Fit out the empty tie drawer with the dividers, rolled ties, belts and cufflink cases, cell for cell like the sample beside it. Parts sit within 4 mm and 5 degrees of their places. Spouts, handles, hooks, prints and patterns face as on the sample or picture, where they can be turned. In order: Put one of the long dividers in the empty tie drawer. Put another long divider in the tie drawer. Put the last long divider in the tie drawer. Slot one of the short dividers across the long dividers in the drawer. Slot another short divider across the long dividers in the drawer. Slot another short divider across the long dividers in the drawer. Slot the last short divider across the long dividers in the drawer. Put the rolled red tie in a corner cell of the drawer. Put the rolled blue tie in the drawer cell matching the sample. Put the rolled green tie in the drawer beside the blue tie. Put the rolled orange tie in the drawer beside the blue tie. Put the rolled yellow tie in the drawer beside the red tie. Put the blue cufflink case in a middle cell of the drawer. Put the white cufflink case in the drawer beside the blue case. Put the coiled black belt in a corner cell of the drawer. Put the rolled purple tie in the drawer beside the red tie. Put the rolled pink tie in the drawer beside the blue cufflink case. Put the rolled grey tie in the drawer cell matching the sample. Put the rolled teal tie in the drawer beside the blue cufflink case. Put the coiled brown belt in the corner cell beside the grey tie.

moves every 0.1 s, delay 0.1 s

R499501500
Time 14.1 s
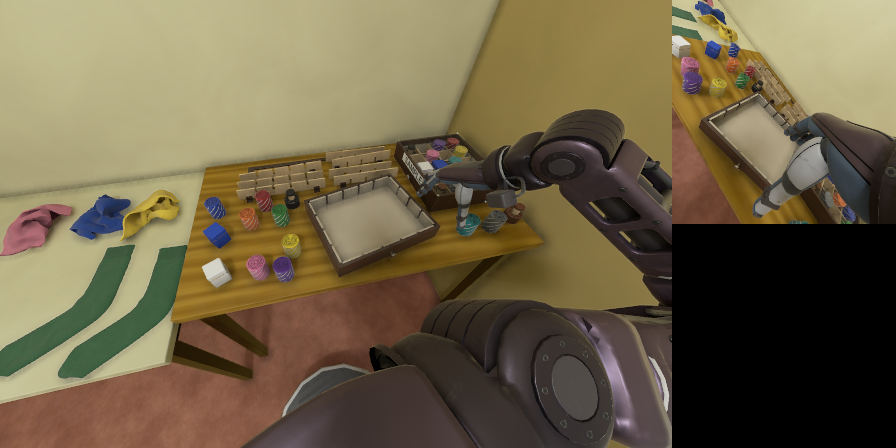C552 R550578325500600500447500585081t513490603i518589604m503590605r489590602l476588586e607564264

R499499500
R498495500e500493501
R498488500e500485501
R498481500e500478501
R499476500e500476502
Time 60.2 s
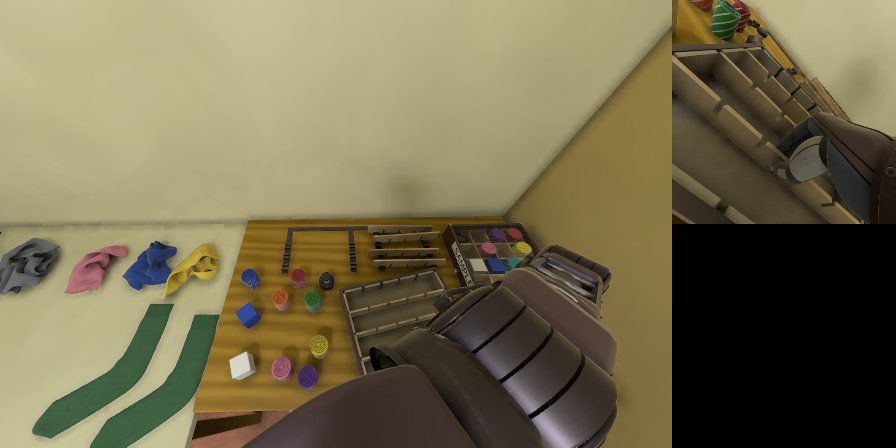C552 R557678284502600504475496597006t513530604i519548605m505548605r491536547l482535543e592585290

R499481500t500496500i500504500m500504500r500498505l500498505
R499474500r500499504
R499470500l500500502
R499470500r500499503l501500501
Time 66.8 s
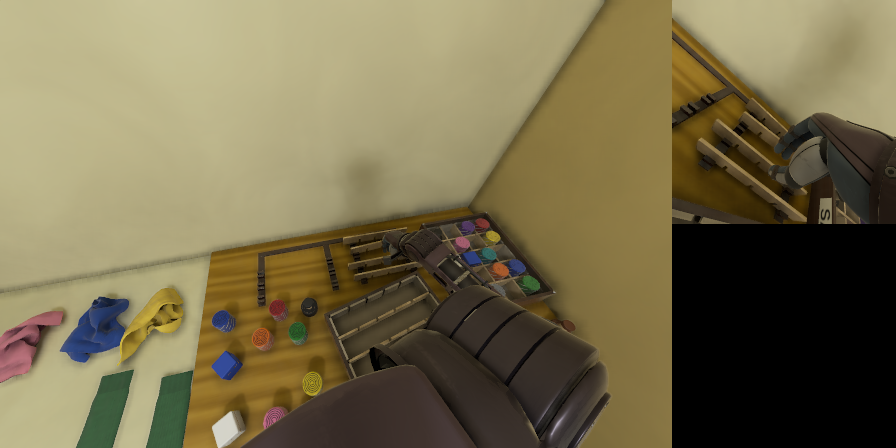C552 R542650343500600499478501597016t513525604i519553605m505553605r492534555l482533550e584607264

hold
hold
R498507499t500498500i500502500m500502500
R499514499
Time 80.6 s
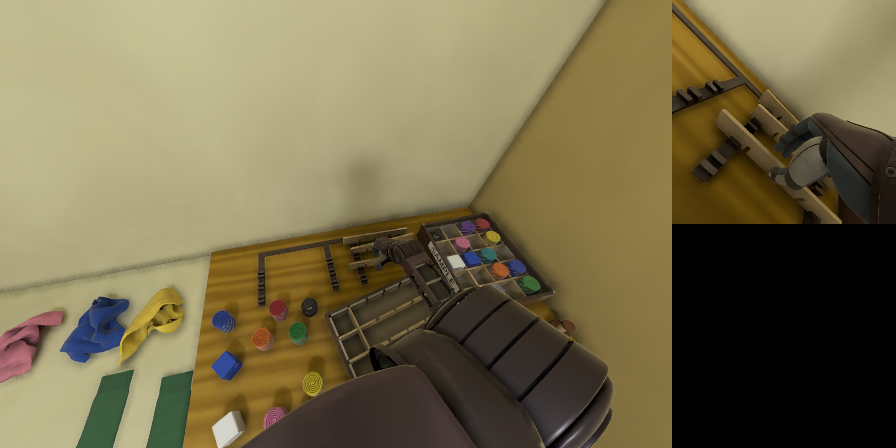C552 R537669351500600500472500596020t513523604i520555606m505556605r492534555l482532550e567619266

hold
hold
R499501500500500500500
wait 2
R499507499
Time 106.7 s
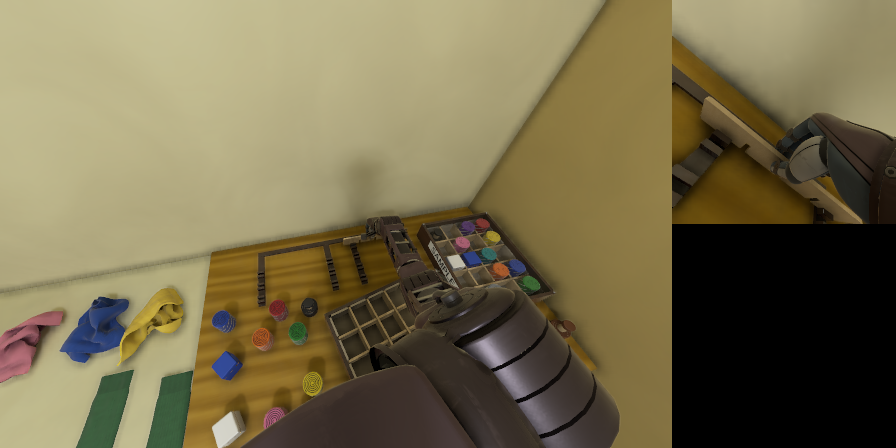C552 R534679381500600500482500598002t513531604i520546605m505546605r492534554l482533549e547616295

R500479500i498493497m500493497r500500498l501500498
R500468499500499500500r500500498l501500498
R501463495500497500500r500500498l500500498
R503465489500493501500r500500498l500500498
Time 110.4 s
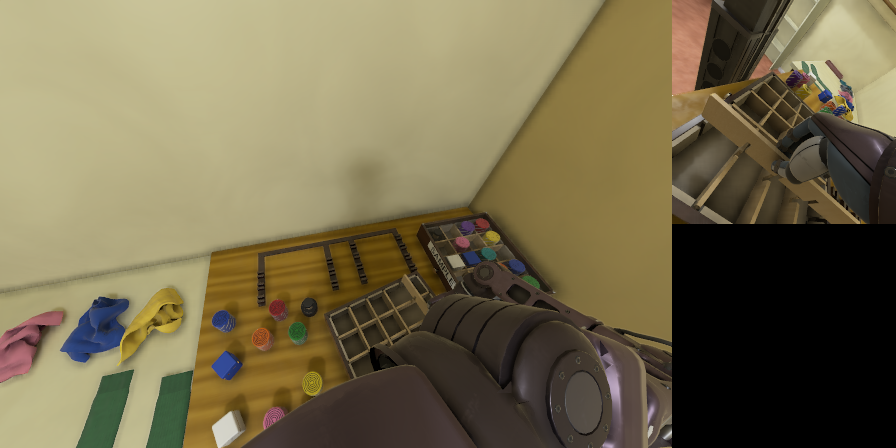C552 R569662295500600500409500458001t512532604i520546605m505546605r491536547l482535543e601585252

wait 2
R499504501500499501500
R499508501500499503500e501498506
R499510501500499503500e501499508
R500511501500499502500e501499508
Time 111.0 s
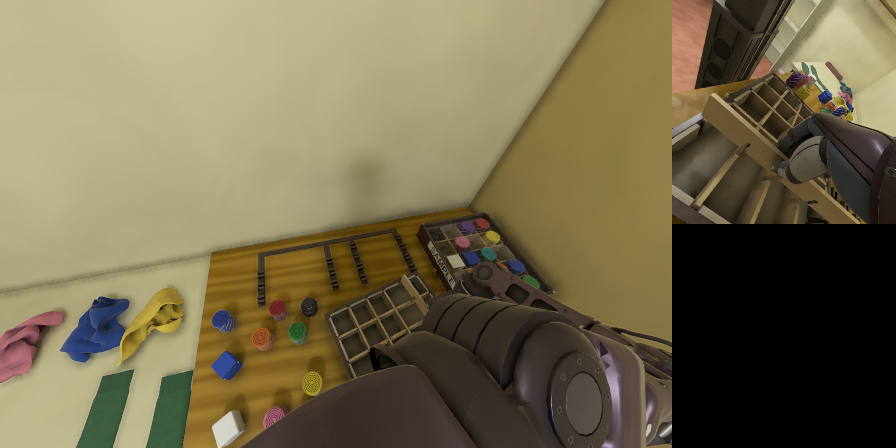C552 R569663295498600500410498457001t512532604i520546605m505546605r491536547l482535543e601586253

R500511501e500501506
R499511500e499502504
R499511500e498503502
R499510500e498503501
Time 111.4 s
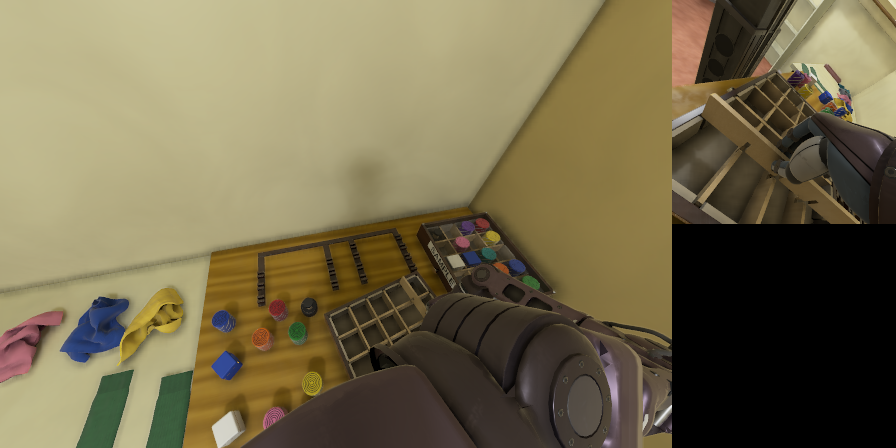C552 R569667295496600500410497456001t512532604i520546605m505546605r491536547l482535543e600586256

hold
hold
hold
hold
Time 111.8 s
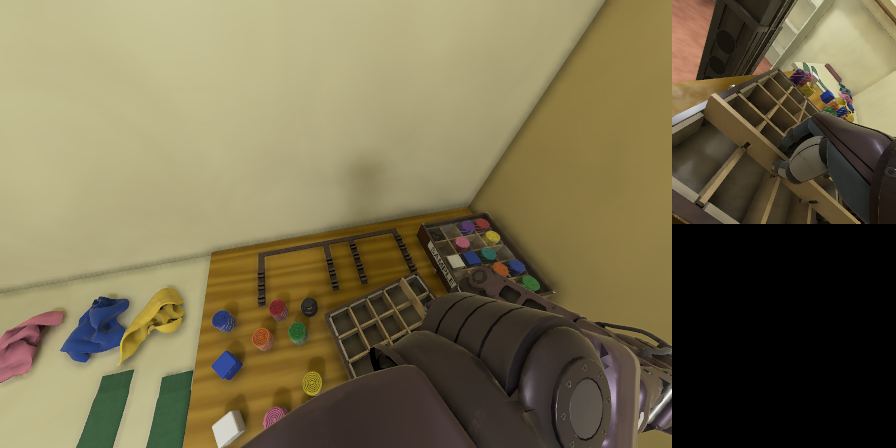C552 R569669295496600500410497456001t512532604i520546605m505546605r491536547l482535543e599588256

R498506500501500499500t501516494i498492497m499491496
R498510500501500498500t503526487i497486494m499486493
R498513500t504532482i497483492m499484490
R499514500500500498500m499484490
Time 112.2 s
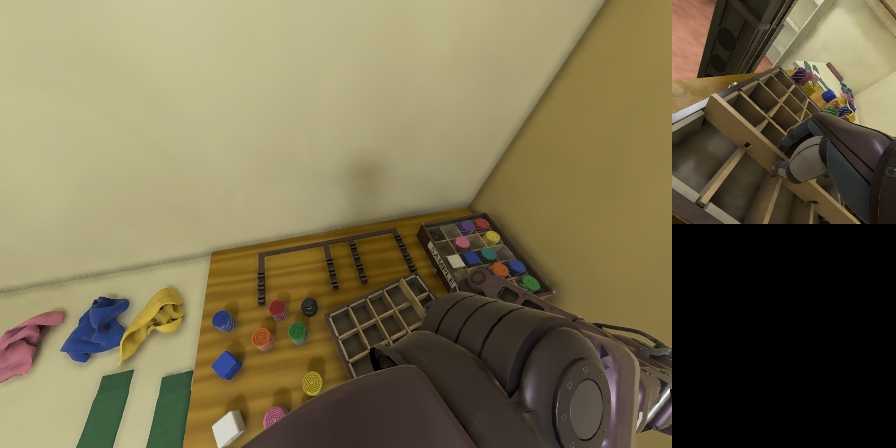C552 R569671295497600501410498456000t512532604i519545605m504545605r491536547l482535543e599589256

R499516500500500499500i497483492
R499517501t505532482
R499514501
R499512501
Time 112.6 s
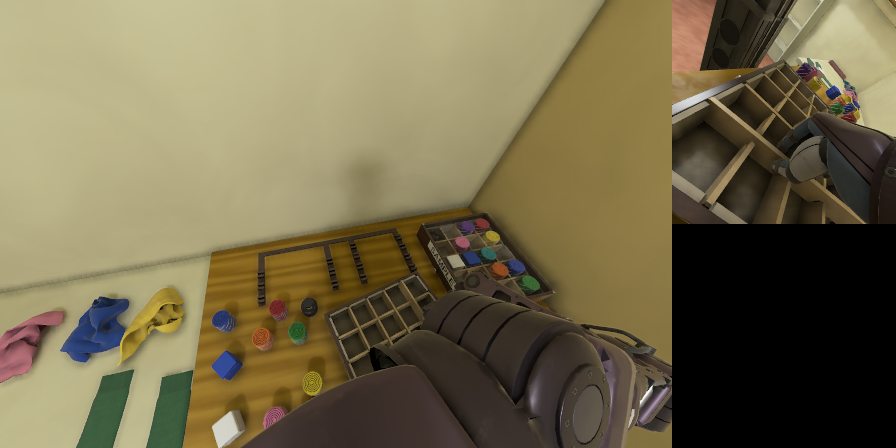C552 R569676295498600501410499456000t512533604i520545605m506545604r491536547l482535543e597592257

R499507500
hold
hold
Rt503525487i496488494m498488493
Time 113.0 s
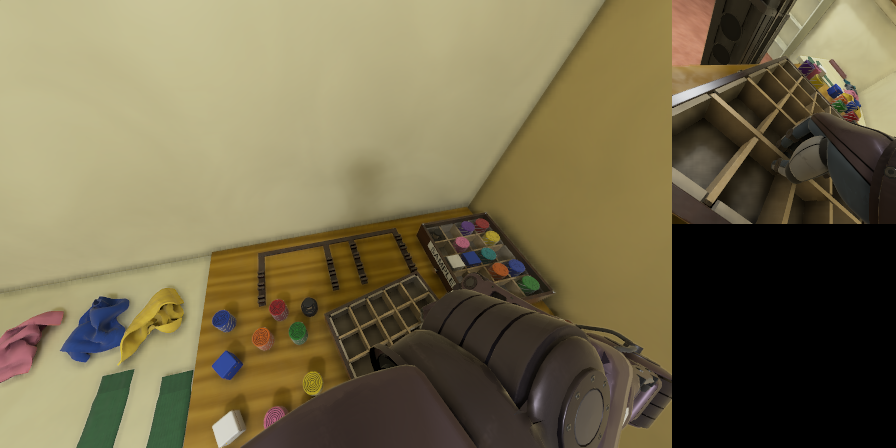C551 R569678296498600502410499456000t513532604i521545605m506545604r491536547l482535543e596594258

R500503500t501509497i499496498m499496498
Rt500499500i501501500m500501500
R499502500t500497500i501503500m500503500
R499496500t500495500i500505500m500505500
R498487500t500494500i500507500m500507500r500500503l500500502
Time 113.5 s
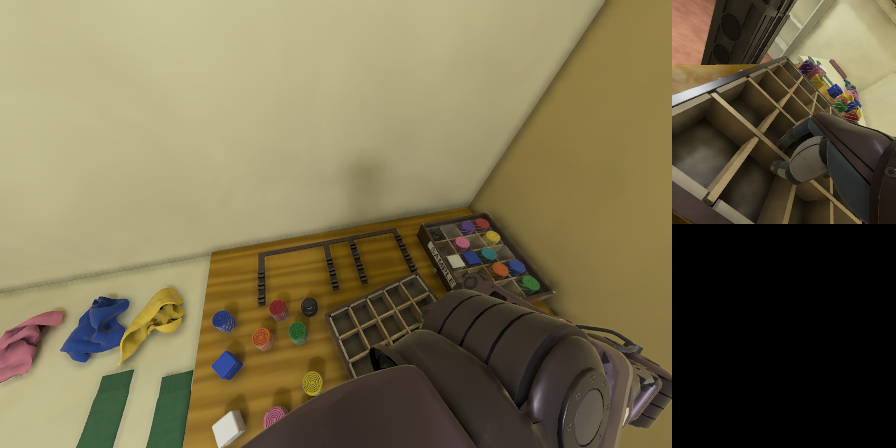C552 R569678295498600501410499456004t513530604i521547605m506547605r491536547l482535543e596594258

R495475501499499499500t500496500i500505500m499505500r500499503l500499503
R490468501499498498500t500495500i500506500m499506500r500498506l500498505
R478472503499496499500t500484500i499516500m500516500r500500503
R465481505500494499500t500478500i499523500m500523500r500500503l500500502
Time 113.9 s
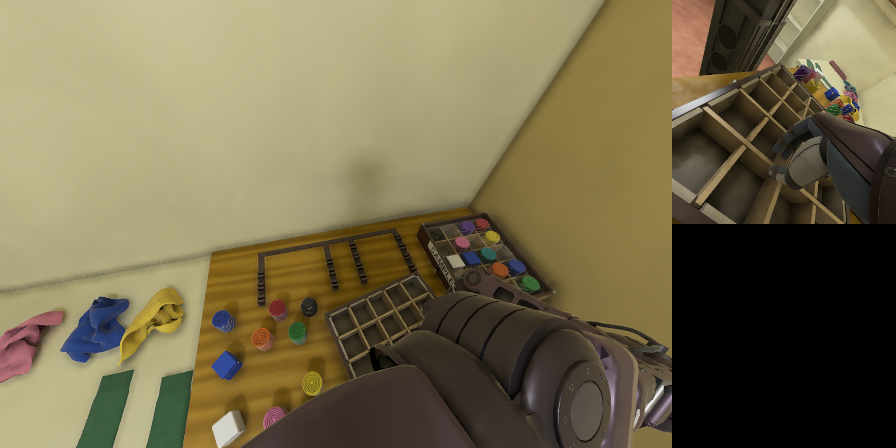C552 R568670295500600501411500455017t513525604i521554605m505554605r492534551l482534546e599588257

R450493507500491500500m500518500l501500501
R439499508500489500500t500490500r500500502l501500501
R432502509499487501500l500500501
R429502509500487501500r500500501l500500501e478521545
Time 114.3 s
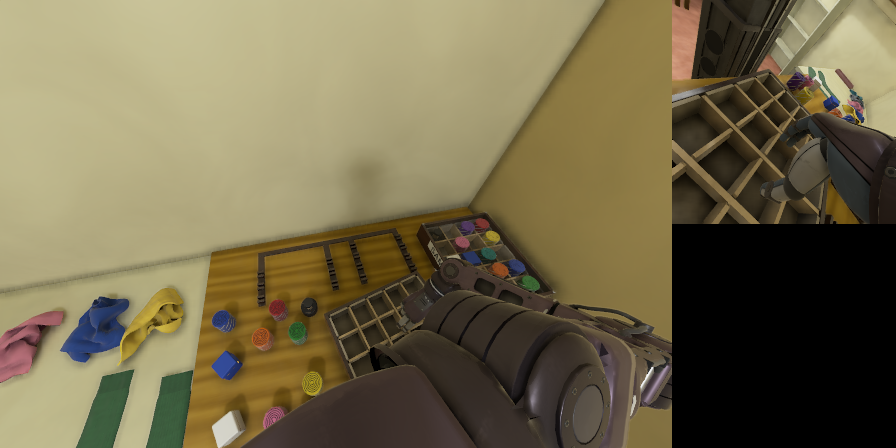C552 R551665297501600501416501446060t513504604i520576605m505576605r492534554l482533549e598589264

R430503508500487500500r500499501l500500501e473519549
R430503508500487500500e465521548
R430502508500487501500e458521547
R429502508500487501500e452518547
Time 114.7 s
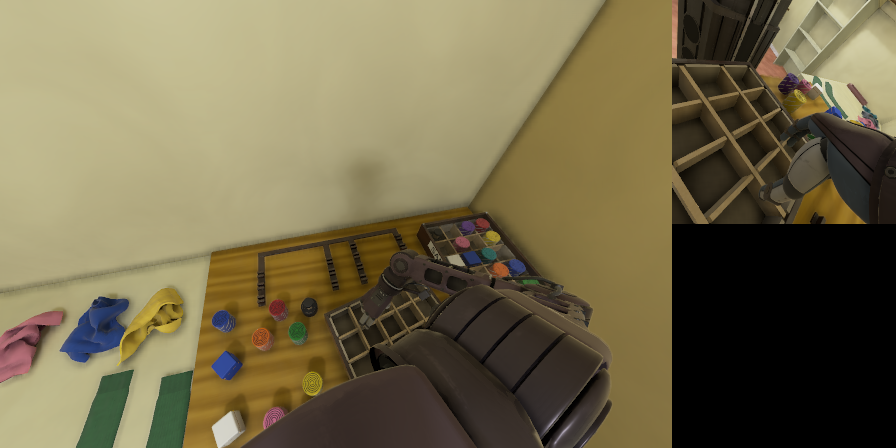C552 R524666300501600501427501432062t513502604i520577605m505576605r492534555l482533550e587598281

R430503508500487501500e447513548
R431503508500487500500e442508546
R431502508500486500500e437503543
R431502508500486501500e432497540
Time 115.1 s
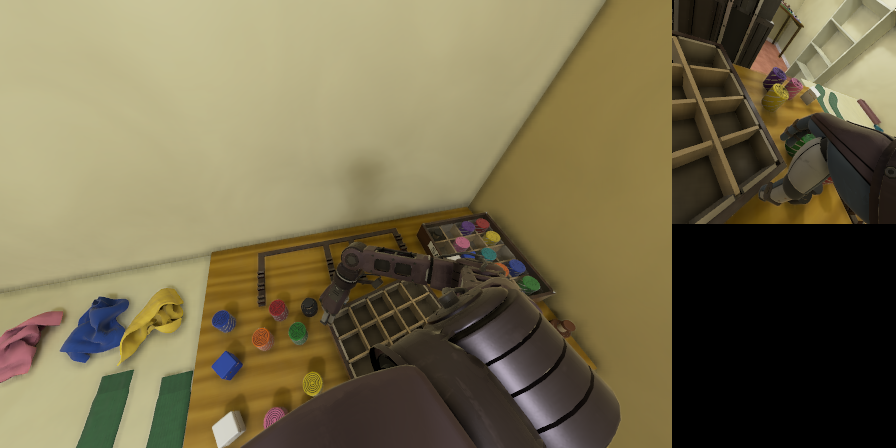C552 R497667303501600500440501420062t513502604i520577605m505576605r492534555l482533550e566605299

R432502507500487501500e429493534
R434502507500488500500e428490526
R441501506500489500500e432489517
R450501505501491500500e442488510
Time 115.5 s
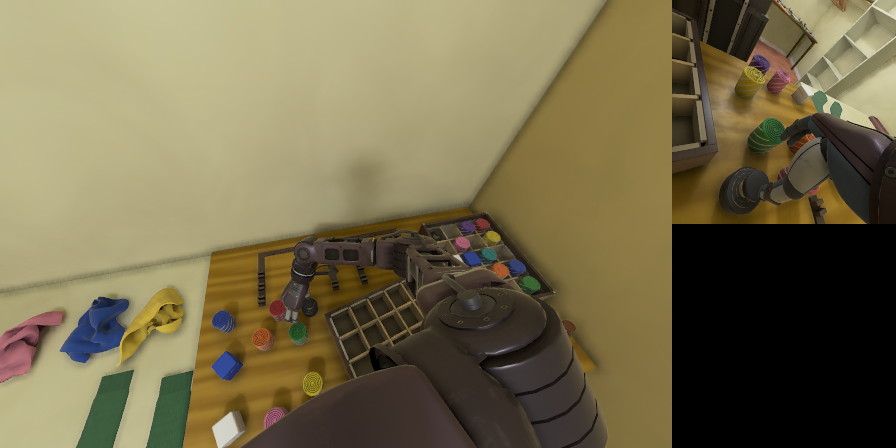C552 R471667306501600500456500410062t513502604i520577605m505576605r492534555l482533550e538604312

R463501504501493501500e456491504
R476501502501495501500
R488501501
hold
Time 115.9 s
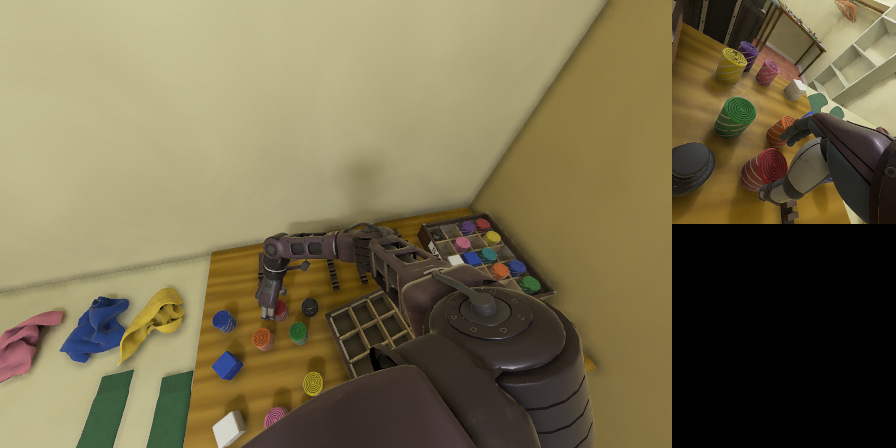C552 R456667308500600500466500406062t513502604i520577605m505576605r492534555l482533550e519601314

R499501500500500500500
hold
hold
hold
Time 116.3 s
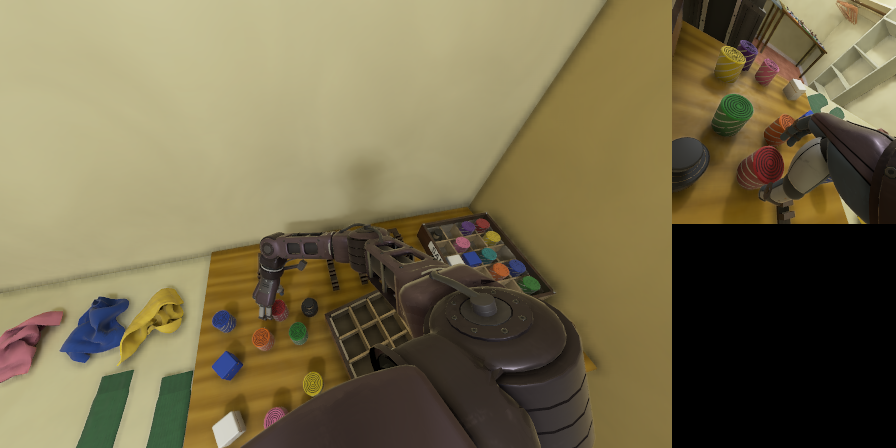C552 R454667309500600500466500406062t513502604i520577605m505576605r492534555l482533550e517601313

hold
R500501498
R500501497
hold
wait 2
